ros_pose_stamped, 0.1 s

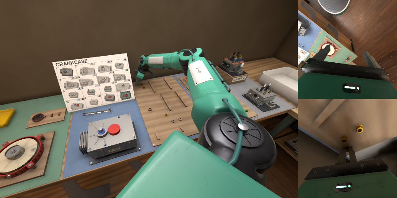R 718 -615 16, 34 19 -92, -55 84 -3, 12. L 465 315 428, 0 0 -100, 0 100 0, 110. Base. Head -49 42. Camera 110 -63 597, 49 -55 -68, -75 -66 0
right_pose: {position: {x: 0.7179, y: -0.6148, z: 0.0161}, orientation: {x: -0.282, y: 0.938, z: 0.041, w: 0.196}}
right_gripper: {position: 0.0120}
left_pose: {position: {x: 0.4650, y: 0.3152, z: 0.4285}, orientation: {x: 0.000, y: -1.000, z: 0.000, w: 0.001}}
left_gripper: {position: 0.1100}
base: {forward: 0.0000, left: 0.0000, turn_left: 0.000}
head: {pan: -0.849, tilt: 0.739}

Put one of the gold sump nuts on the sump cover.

right_pose: {position: {x: 0.7164, y: -0.6140, z: 0.0265}, orientation: {x: -0.289, y: 0.936, z: 0.043, w: 0.195}}
right_gripper: {position: 0.0000}
left_pose: {position: {x: 0.4647, y: 0.3152, z: 0.4286}, orientation: {x: 0.000, y: -1.000, z: 0.000, w: 0.001}}
base: {forward: 0.0001, left: -0.0001, turn_left: 0.000}
head: {pan: -0.847, tilt: 0.739}
